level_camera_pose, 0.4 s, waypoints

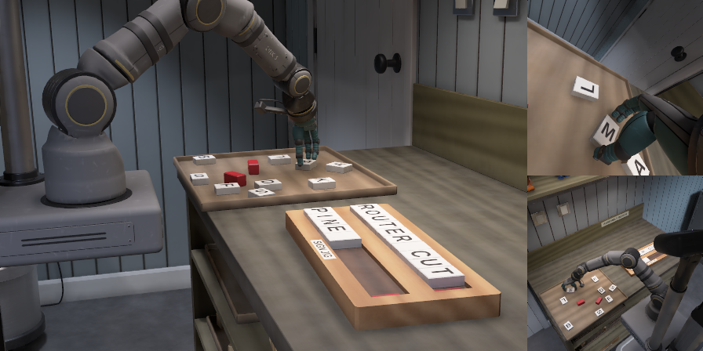R 84 340 1617, 0 100 0, 39 0 92, 55, tips 12 5 105, 18 73 105, 4 72 105. Base. Camera 369, -1 23 97, 100 3 0
R521585654500600500539500592055t500500500i500500500m500500500 B500500500

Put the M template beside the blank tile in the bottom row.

R521587654500600500539500592044t500504500i500494500m500494500
